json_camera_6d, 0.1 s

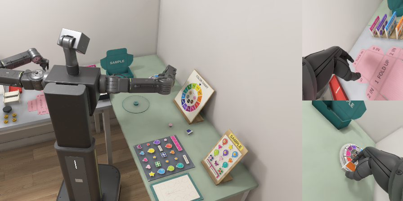R 73 -128 2045, -6 77 63, -41 -60 69, 16, tips 13 20 104, 12 59 105, 5 38 53, -8 35 48, -18 35 43. L -738 -215 1886, -5 77 64, -4 64 -77, 23, tips 12 -14 105, 12 -64 106, 5 -36 62, -9 -34 55, -18 -33 50. Base. Camera 1265, 5 -77 -64
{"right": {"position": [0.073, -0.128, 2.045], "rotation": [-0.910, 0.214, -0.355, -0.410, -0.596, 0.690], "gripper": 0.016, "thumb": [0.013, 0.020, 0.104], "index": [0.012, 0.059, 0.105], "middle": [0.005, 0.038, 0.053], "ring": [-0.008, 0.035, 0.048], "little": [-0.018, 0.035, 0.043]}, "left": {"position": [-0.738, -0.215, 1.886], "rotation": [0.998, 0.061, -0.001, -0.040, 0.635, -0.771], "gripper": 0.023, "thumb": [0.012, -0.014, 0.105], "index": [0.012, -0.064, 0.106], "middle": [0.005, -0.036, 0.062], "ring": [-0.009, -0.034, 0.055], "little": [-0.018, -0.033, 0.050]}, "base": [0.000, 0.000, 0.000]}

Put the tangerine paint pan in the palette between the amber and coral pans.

{"right": {"position": [0.086, -0.137, 2.097], "rotation": [-0.956, 0.141, -0.257, -0.287, -0.619, 0.731], "gripper": 0.001, "thumb": [0.014, 0.032, 0.101], "index": [0.014, 0.049, 0.103], "middle": [0.005, 0.038, 0.052], "ring": [-0.008, 0.035, 0.047], "little": [-0.018, 0.035, 0.043]}, "left": {"position": [-0.738, -0.215, 1.887], "rotation": [0.998, 0.061, -0.002, -0.040, 0.636, -0.771], "gripper": 0.024, "thumb": [0.012, -0.014, 0.105], "index": [0.012, -0.064, 0.106], "middle": [0.005, -0.037, 0.062], "ring": [-0.009, -0.034, 0.055], "little": [-0.018, -0.033, 0.050]}, "base": [0.000, 0.000, 0.000]}
